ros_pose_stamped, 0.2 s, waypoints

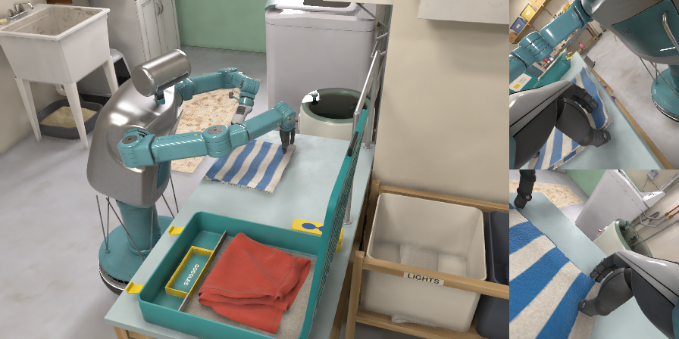R 669 70 818, -1 -7 -100, 17 98 -7, 50, tips 15 14 124, 21 79 125, 4 79 125. L 459 116 818, -2 -10 -99, 17 98 -11, 50, tips 15 -14 124, 21 -79 125, 4 -80 125. Base. Camera 834 -1613 1893, -15 81 -57, 99 15 -4
right_pose: {position: {x: 0.6687, y: 0.0697, z: 0.8184}, orientation: {x: -0.086, y: -0.996, z: 0.034, w: 0.002}}
right_gripper: {position: 0.0502}
right_thumb: {thumb_x: 0.0146, thumb_y: 0.0141, thumb_z: 0.1244}
right_index: {index_x: 0.0213, index_y: 0.0794, index_z: 0.1255}
right_middle: {middle_x: 0.0043, middle_y: 0.0792, middle_z: 0.1254}
left_pose: {position: {x: 0.4590, y: 0.1162, z: 0.8182}, orientation: {x: -0.087, y: -0.995, z: 0.053, w: 0.005}}
left_gripper: {position: 0.0503}
left_thumb: {thumb_x: 0.0147, thumb_y: -0.0143, thumb_z: 0.1243}
left_index: {index_x: 0.0210, index_y: -0.0794, index_z: 0.1250}
left_middle: {middle_x: 0.0038, middle_y: -0.0798, middle_z: 0.1252}
base: {forward: 0.0000, left: 0.0000, turn_left: 0.000}

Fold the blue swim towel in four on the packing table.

right_pose: {position: {x: 0.6686, y: 0.0692, z: 0.8138}, orientation: {x: -0.086, y: -0.996, z: 0.034, w: 0.002}}
right_gripper: {position: 0.0448}
right_thumb: {thumb_x: 0.0151, thumb_y: 0.0175, thumb_z: 0.1244}
right_index: {index_x: 0.0213, index_y: 0.0764, index_z: 0.1255}
right_middle: {middle_x: 0.0043, middle_y: 0.0767, middle_z: 0.1254}
left_pose: {position: {x: 0.4589, y: 0.1158, z: 0.8155}, orientation: {x: -0.087, y: -0.995, z: 0.053, w: 0.005}}
left_gripper: {position: 0.0454}
left_thumb: {thumb_x: 0.0152, thumb_y: -0.0178, thumb_z: 0.1243}
left_index: {index_x: 0.0210, index_y: -0.0775, index_z: 0.1250}
left_middle: {middle_x: 0.0038, middle_y: -0.0783, middle_z: 0.1252}
base: {forward: -0.0001, left: 0.0001, turn_left: 0.000}
